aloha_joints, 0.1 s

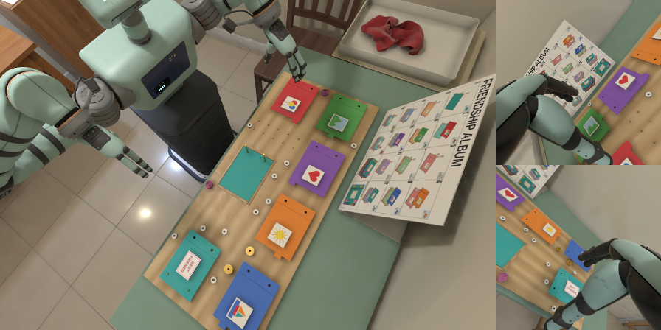R joints 92 102 -22 132 145 -119 101, 391 -266 1098, 0 0 -100, 100 0 0, 81, tips 13 -10 103, 18 89 104, 3 90 105. L joints 117 70 -58 114 125 -119 111, 508 143 1085, 0 0 -100, -100 0 0, 81, tips 13 10 103, 18 -89 104, 3 -90 105. Torso joints 133. Base. Camera 771 -213 1551, -32 20 -93, 76 64 -13
[2.049, 1.220, -1.020, 1.998, 2.182, -2.077, 1.939, 1.00, 0.013, 0.010, 0.103, 0.018, -0.089, 0.104, 0.003, -0.090, 0.105, 1.605, 1.778, -0.392, 2.301, 2.529, -2.085, 1.768, 1.00, 0.013, -0.010, 0.103, 0.018, 0.089, 0.104, 0.003, 0.090, 0.105, 0.133, 0.000, 0.000, 0.000]

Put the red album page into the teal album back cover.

[2.045, 1.223, -1.018, 1.998, 2.181, -2.075, 1.935, 1.00, 0.013, 0.010, 0.103, 0.018, -0.089, 0.104, 0.003, -0.090, 0.105, 1.610, 1.771, -0.396, 2.301, 2.530, -2.090, 1.774, 1.00, 0.013, -0.010, 0.103, 0.018, 0.089, 0.104, 0.003, 0.090, 0.105, 0.133, 0.003, -0.055, 0.050]
